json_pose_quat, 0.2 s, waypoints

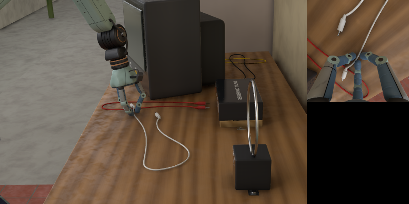R 434 249 15, 20 -12 -97, -94 -29 -16, 12, tips 0 -14 147, 12 7 146, -12 7 145. Base. Camera 649 -1134 569, -10 93 -35, 99 8 -6
{"arm": {"position": [0.434, 0.249, 0.015], "rotation": [0.014, -0.795, 0.595, -0.119], "gripper": 0.012, "thumb": [0.000, -0.014, 0.147], "index": [0.012, 0.007, 0.146], "middle": [-0.012, 0.007, 0.145]}, "base": [0.000, 0.000, 0.000]}

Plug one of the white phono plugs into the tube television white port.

{"arm": {"position": [0.434, 0.248, 0.014], "rotation": [0.014, -0.794, 0.595, -0.124], "gripper": 0.006, "thumb": [0.000, -0.009, 0.147], "index": [0.009, 0.005, 0.147], "middle": [-0.011, 0.006, 0.146]}}
